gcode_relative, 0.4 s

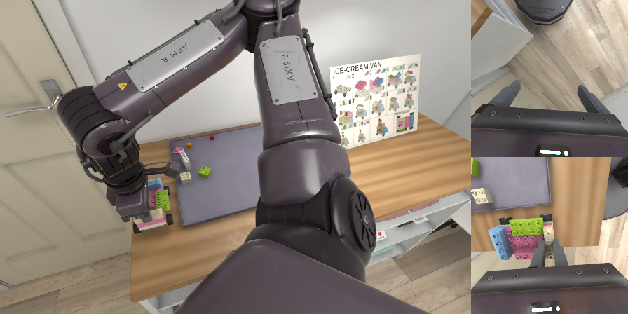R 404 -229 101, 6 -5 -100, -70 71 -7, 14. L 504 90 140, 0 0 -100, 0 100 0, 110. Base. Head -63 43. Camera 93 -75 545, 33 -65 -68, -89 -45 0

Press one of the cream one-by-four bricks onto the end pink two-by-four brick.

T1 G91 G1 X0.9 Y-2.8 Z-10.0 A2.6 B2.4 C0.1 S0.3
